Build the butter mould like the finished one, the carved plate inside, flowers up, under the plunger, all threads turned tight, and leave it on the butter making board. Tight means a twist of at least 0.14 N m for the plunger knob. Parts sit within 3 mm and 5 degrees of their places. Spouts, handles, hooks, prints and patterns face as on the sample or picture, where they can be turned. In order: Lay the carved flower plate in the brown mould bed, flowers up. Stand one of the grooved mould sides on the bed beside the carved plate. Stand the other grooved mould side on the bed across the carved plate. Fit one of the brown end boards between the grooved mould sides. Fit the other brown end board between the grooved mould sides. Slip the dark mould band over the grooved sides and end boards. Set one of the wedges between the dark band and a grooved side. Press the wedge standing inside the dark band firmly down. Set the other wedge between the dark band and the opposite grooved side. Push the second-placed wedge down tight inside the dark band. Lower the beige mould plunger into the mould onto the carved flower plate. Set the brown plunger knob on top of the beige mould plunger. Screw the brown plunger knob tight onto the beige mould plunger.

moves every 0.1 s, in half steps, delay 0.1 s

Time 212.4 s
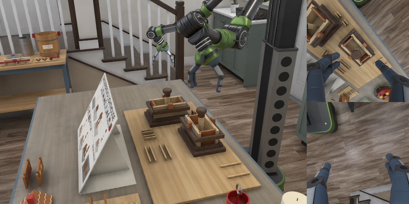C527 R517680783500600500400500498126t500425646i512574647m488574647e578596760 L549614508500600500582500443084t500551646i512450647m488450646e591585577

hold
hold
hold
hold
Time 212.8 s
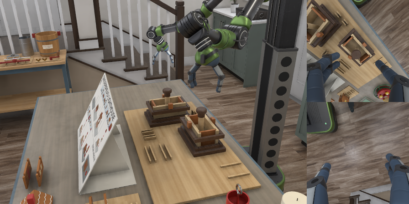C527 R517680783500600500400500498126t500425646i512574647m488574647e578596760 L549614508500600500582500443084t500551646i512450647m488450646e591585577

hold
hold
hold
hold
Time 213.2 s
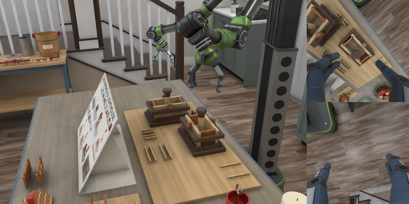C527 R517680783500600500400500498126t500425646i512574647m488574647e578596760 L549614508500600500582500443084t500551646i512450647m488450646e591585577

done
